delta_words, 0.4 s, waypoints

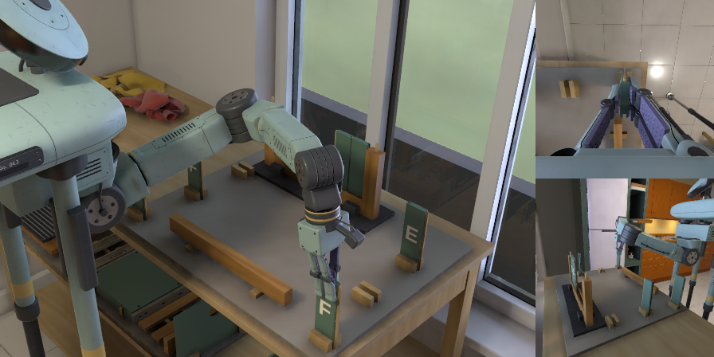R 125 882 1060, 12 98 -12, -71 0 -70, 11. Base. Camera 1036, 1 52 85, 100 -1 0

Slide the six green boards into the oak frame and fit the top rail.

R left 4 up 44 away 19 ccw 8 close 11 B500500500
